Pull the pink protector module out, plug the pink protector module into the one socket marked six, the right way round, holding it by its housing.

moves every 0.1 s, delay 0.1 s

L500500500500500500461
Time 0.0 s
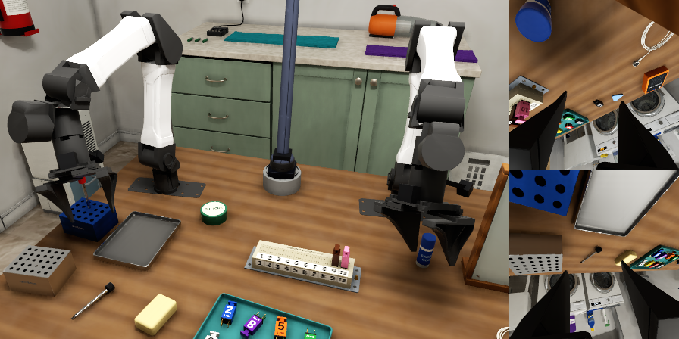C531 R418624411523581447595495532075 L575626382486587452551465421075

L491497504503507500500
L478492510508518501500
L463488517513530502500
L453487523517539503500
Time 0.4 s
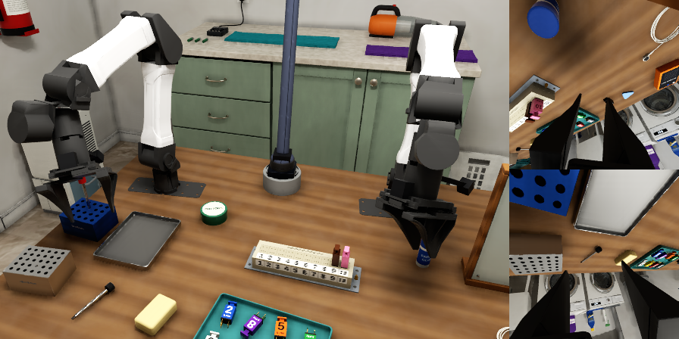C531 R418624411523581447595495532075 L570624385479590461539471412036

L451494526517541504500
L454503525516538506500
L461509522514531506500
L469510517511524505500
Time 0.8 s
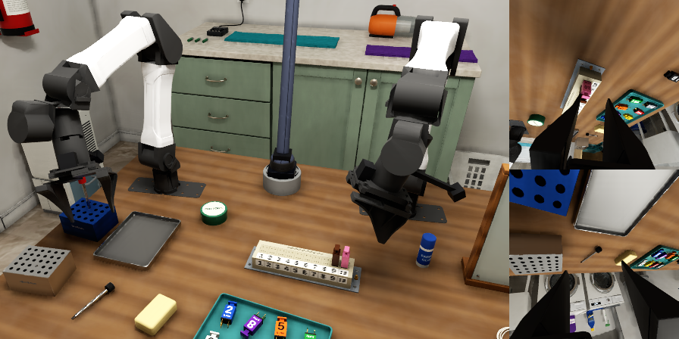C531 R418624411523581447595495532075 L552624394462592498490493401036

L480507511507515504500
L489503505
L495500502501503501500
hold
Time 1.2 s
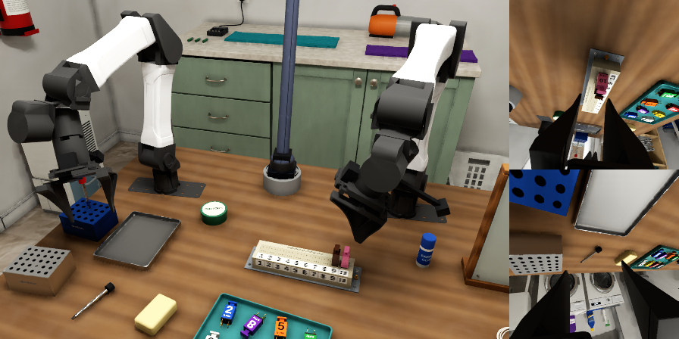C531 R418624411523581447595495532075 L546626398459591512474501404036

L497499500500501501496
L494503497
L488509494499500500500
L486515493499500500500
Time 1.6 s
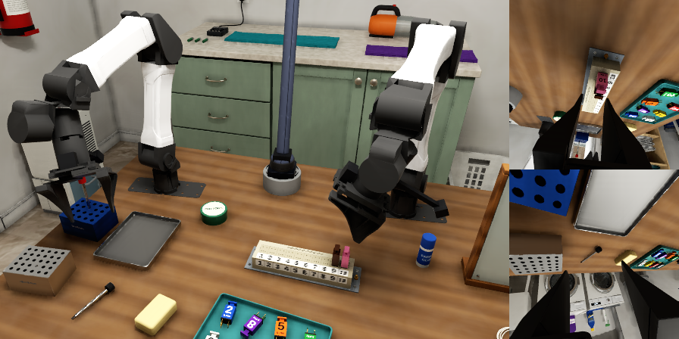C531 R418624411523581447595495532075 L545627398459590512473500404032

L489518495499500500500
L495522499
L498525502
L500522503
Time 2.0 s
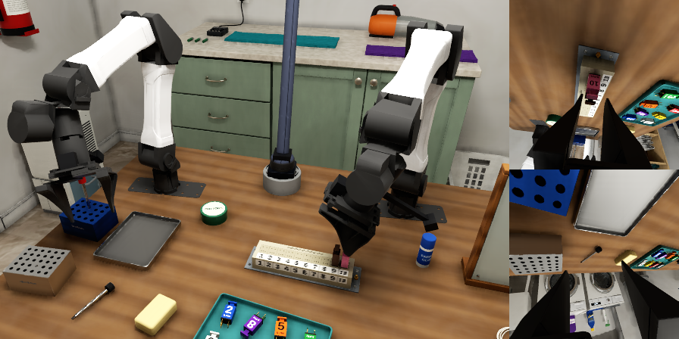C531 R418624411523581447595495532075 L541633396458590510473498404032

L500516502
L500510501
hold
L501505502
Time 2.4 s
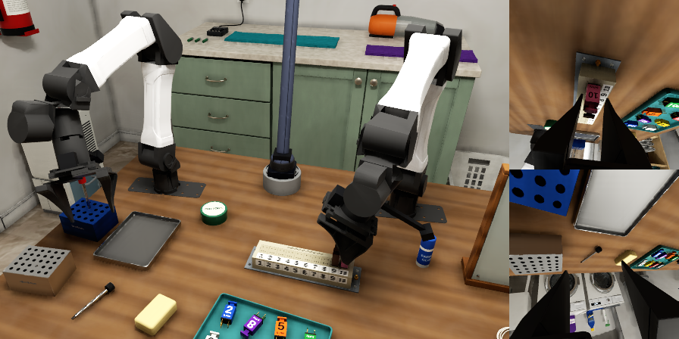C531 R418624411523581447595495532075 L541638396458590510473498404032

hold
L501504502501500499494
L500503502
L500502503500501499474
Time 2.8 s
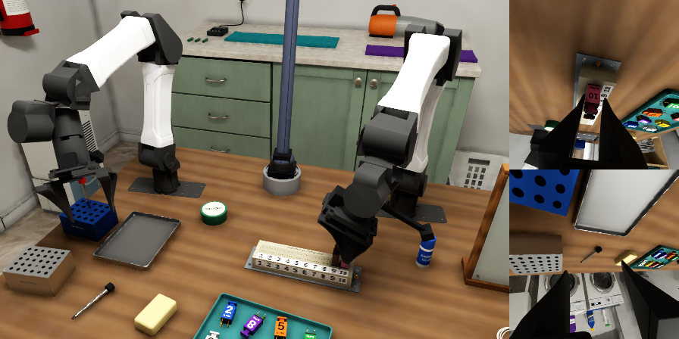C531 R418624411523581447595495532075 L541638396458590510473498404026

L500502503
L500502502
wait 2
L500491500499499502500
L501481498498497503500
L500474498497497504500
L500468498497497505500
L500464498496496505500
L500461499495496506500
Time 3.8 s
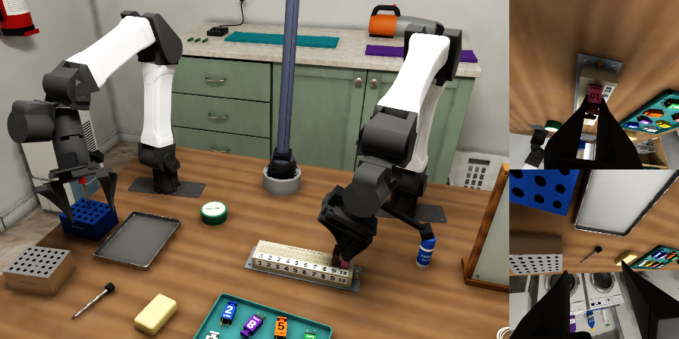C531 R418624411523581447595495532075 L542637396458590510474499403018

L500460499
L500462499495496506500
L500476500
hold
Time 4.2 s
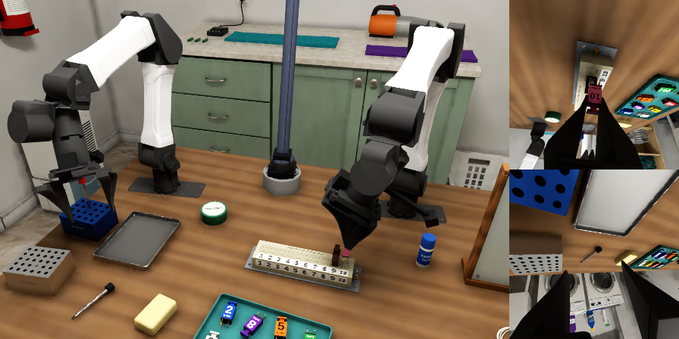C531 R418624411523581447595495532075 L541628395453588503477491403018

hold
L501500502
L500499501502500500500
L497495502502502498500
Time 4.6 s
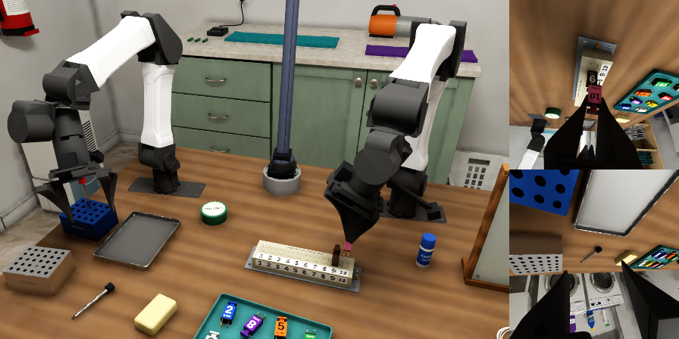C531 R418624411523581447595495532075 L542626396453588503477492403018

L495490501502504496500
L494487500503504495500
L492487502503503496500
L481492505
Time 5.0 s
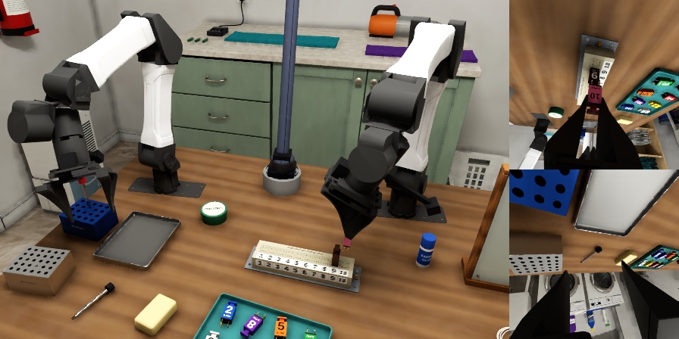C531 R418624411523581447595495532075 L541623396457590508474496404018

L470498508
L463509510
L464518510500500499500
L473523505
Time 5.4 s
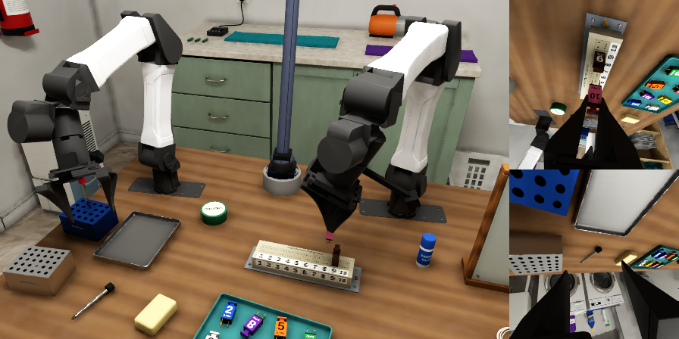C531 R418624411523581447594495532075 L531623399459591510472498404018

L486525501
L495520500499499501500
L499514501498499502500
L501508502498499502500
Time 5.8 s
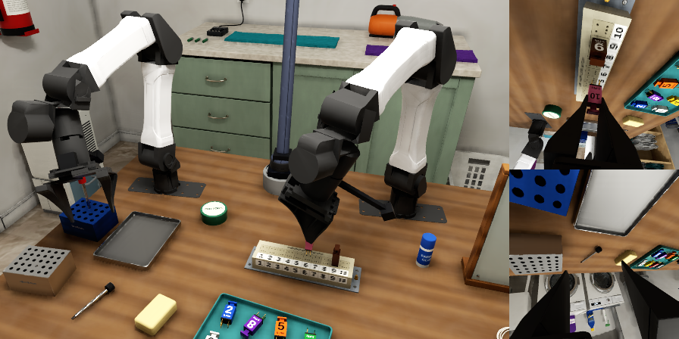C531 R418624411523581447595495532075 L523630400458590509473497404018

hold
hold
hold
hold
L500499504499501500500
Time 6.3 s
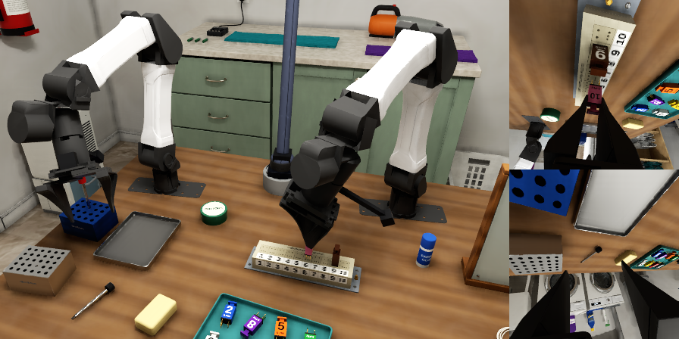C531 R418624411523581447595495532075 L524633400457590508473496404018

L500501507500502500500
L501505506501502499500
L501508504502501498500
L500508503502501498500
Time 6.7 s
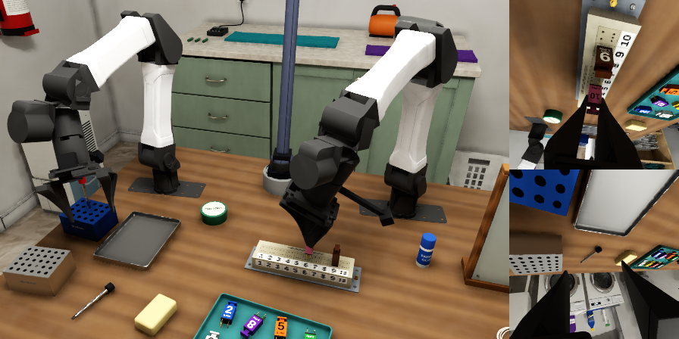C531 R418624411523581447595495532075 L524634402458590509472497404018

L500509503502500497500
L500509503502500497500
L500510503503501497500
L500511503
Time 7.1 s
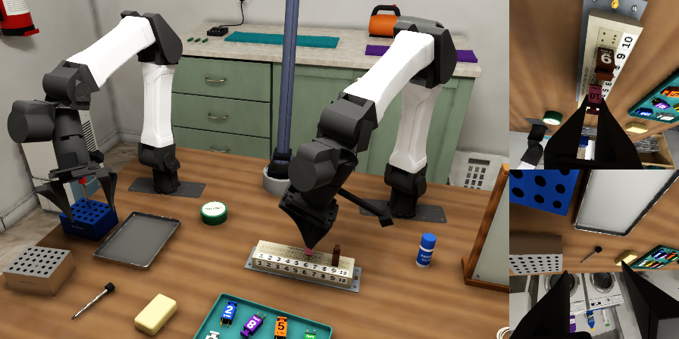C531 R418624411523581447595495532075 L524635402459591510472498404018

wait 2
L500503502501500500500
L499496501499500502500
L497493501498501502500
L495491501498501503500
hold
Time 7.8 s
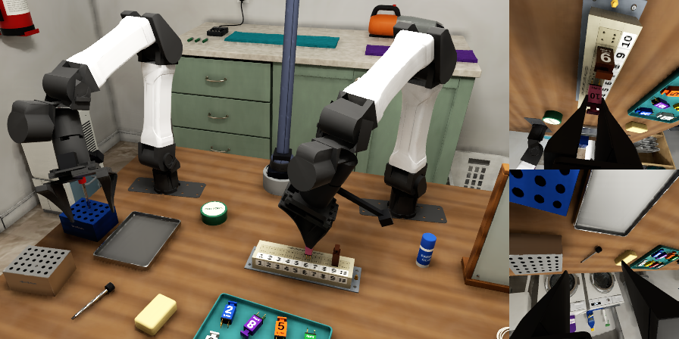C531 R418624411523581447595495532075 L524634402459591509472497404018

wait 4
L496497499499501501500
L497499499
L497500498500500500500
L497502499
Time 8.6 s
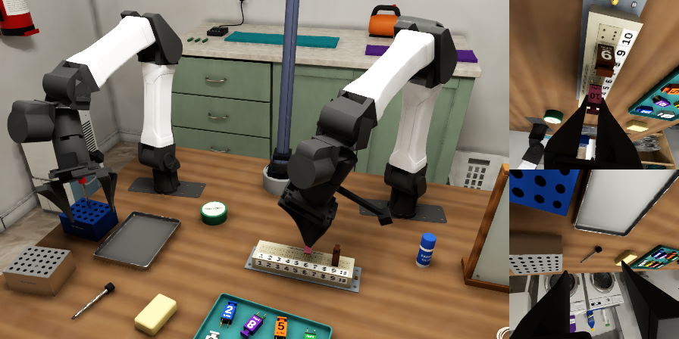C531 R418624411523581447595495532075 L524634402458590509472497404018

L497504499501500499500
L498505499501500499500
L499506500502500498500
L498506501
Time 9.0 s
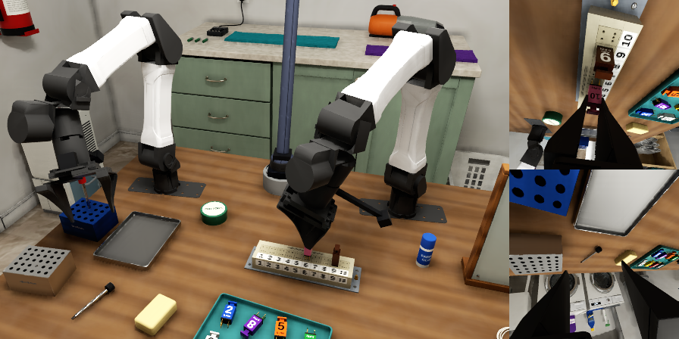C531 R418624411523581447595495532075 L523635402459591510472498404018

hold
hold
L501510499502499500500
L502517499502498501500
L501523501501500500500
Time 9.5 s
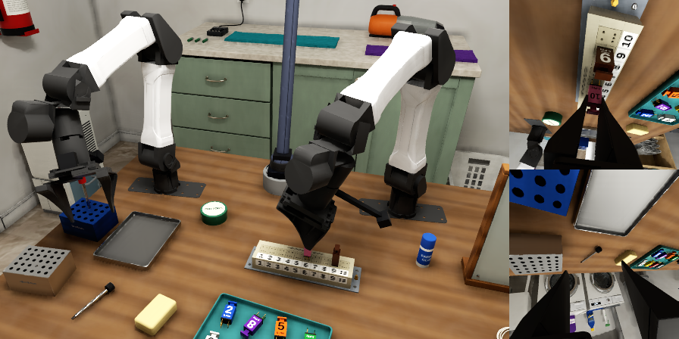C531 R418624411523581447595495532075 L524635402460591510472499404018

L500526502500502498500
L500528502501503497500
L500531502
L500533501501503496500
L500535501
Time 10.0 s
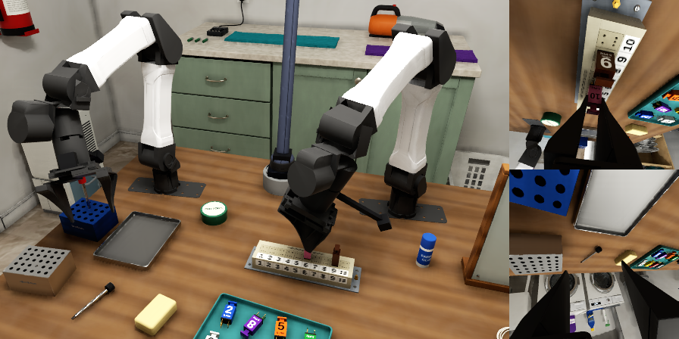C531 R418624411523581447595495532075 L523637402458590510473498404018

L500535501
hold
hold
L500522501
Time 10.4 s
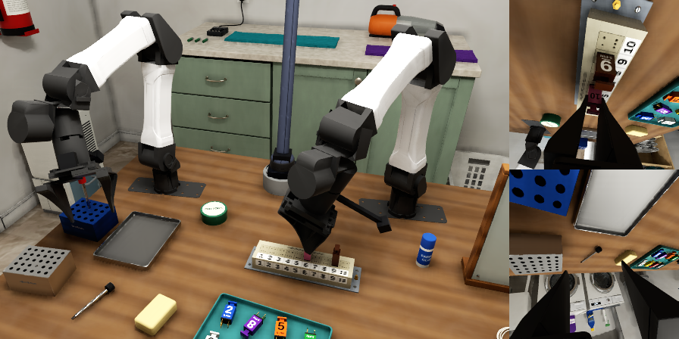C531 R418624411523581447595495532075 L524638402458590510474498404018

L500512501501501498500
L501501500500500500500
L501491498500498502500
L500489499
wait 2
L500494500500499501515
L500498501500500500500
hold
L501496500500500500508
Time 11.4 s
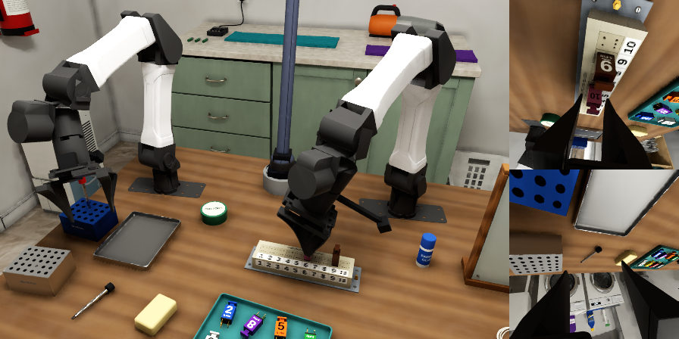C531 R418624411523581447595495532075 L524638402458590510473498404033

L500486500
L500473500500500500534
L504460496
L510454495
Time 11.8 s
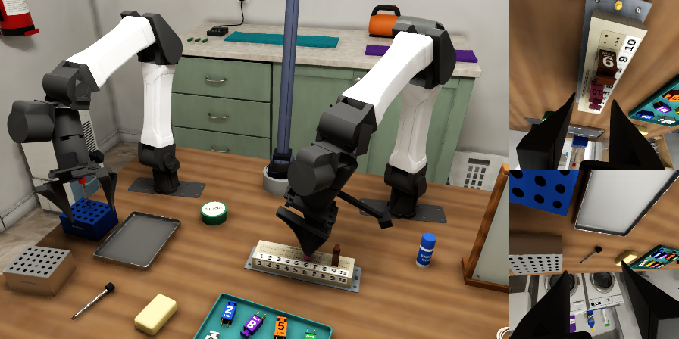C531 R418624411523581447595495532075 L524634402459591511473499404062

L519455493
L524461492
L518474495
hold
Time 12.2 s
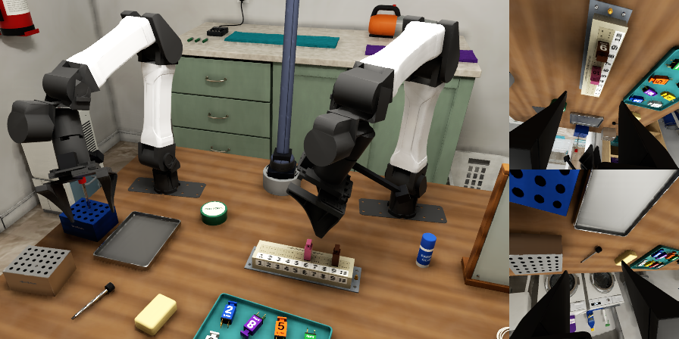C531 R418624411523581447595495532075 L530619400459591510474499404075

hold
L499495499499500502500
hold
hold
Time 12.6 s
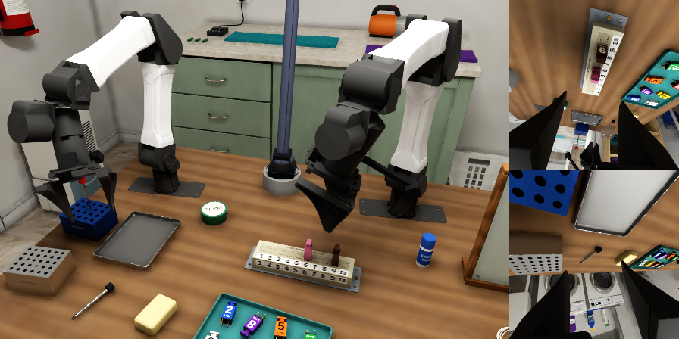C531 R418624411523581447594495532075 L532617399459591510474499404075

hold
hold
hold
hold
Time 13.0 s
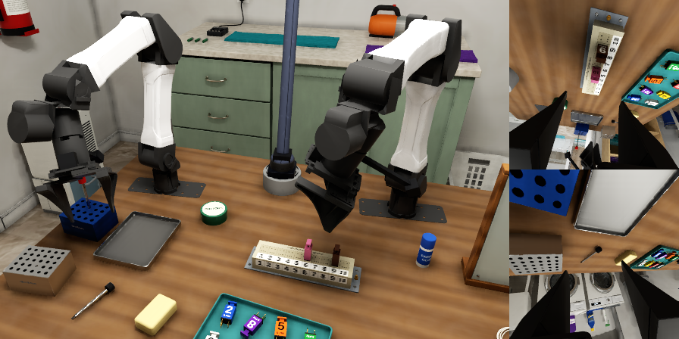C531 R418624411523581447595495532075 L532617399459591511474499404075

hold
hold
hold
hold
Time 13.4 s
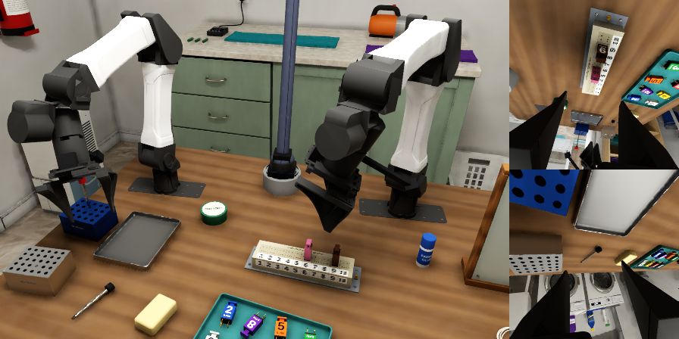C531 R418624411523581447595495532075 L532617399459591510474499404075

done
